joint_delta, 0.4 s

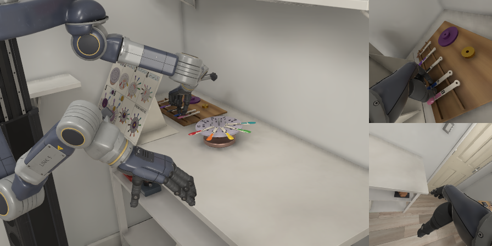R joints 2 42 -9 87 31 -92 -19, 568 -68 1009, 1 13 -99, 77 63 9, 96, tips 15 -12 123, 21 106 124, 4 106 125, -13 107 122, -28 104 102. L joints 43 68 102 67 68 55 -122, 47 662 827, -6 -16 -98, 93 -37 0, 5, tips 15 -32 124, 15 -62 126, 6 -43 74, -9 -40 66, -21 -39 60. Torso joints 616. Base. Camera 1067 -600 1496, -57 71 -41, 80 60 -7

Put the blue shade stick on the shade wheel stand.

L500499501499500499501495t500496500i501506500m500500499r500500500l501500499 B500500500
